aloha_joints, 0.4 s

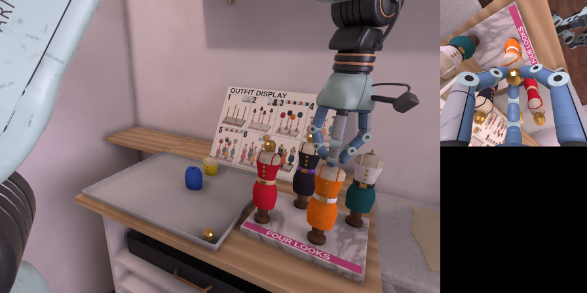R joints 54 20 90 5 67 -155, 303 -403 212, -1 1 -100, -17 99 1, 19, tips 0 -17 146, 16 9 146, -15 8 146. Torso joints 303. Base. Camera -143 -244 385, 93 11 -36, 13 -99 3
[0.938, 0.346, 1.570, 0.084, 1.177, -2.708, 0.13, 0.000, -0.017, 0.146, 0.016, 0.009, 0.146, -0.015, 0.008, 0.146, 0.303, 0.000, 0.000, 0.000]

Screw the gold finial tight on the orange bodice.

[0.939, 0.344, 1.570, 0.087, 1.176, -2.261, 0.03, 0.000, -0.001, 0.139, -0.003, -0.002, 0.135, 0.003, -0.002, 0.135, 0.303, 0.000, 0.000, 0.000]
